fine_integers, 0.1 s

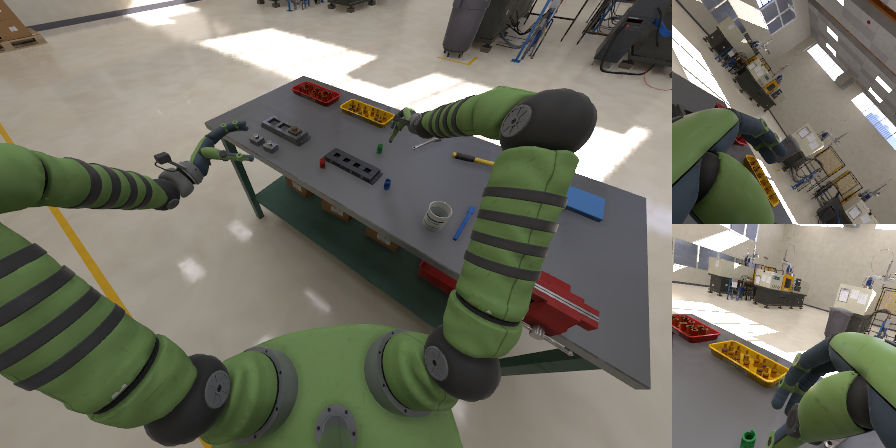R 844 -331 189, 47 20 -86, 85 -36 38, 44, tips 15 12 146, 23 71 144, 6 70 143. L 627 181 331, 23 -97 2, -97 -23 -10, 118, tips 15 27 141, 23 -110 144, 6 -110 144. Camera 46 -8 702, 59 -7 -81, -11 -99 0
84369,-33051,18910,23742,17130,7824,4391,1529,1165,14628,2334,7082,14388,621,7029,14339,62671,18088,33111,13172,-11645,14613,11810,1511,2746,14094,2316,-11017,14383,613,-11025,14370

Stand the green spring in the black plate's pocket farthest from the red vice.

88911,-33259,15859,22520,18295,5259,4388,1535,1109,14615,2351,7027,14409,618,7049,14346,62681,18110,33102,13157,-11659,14614,11810,1511,2746,14094,2316,-11017,14383,613,-11025,14371
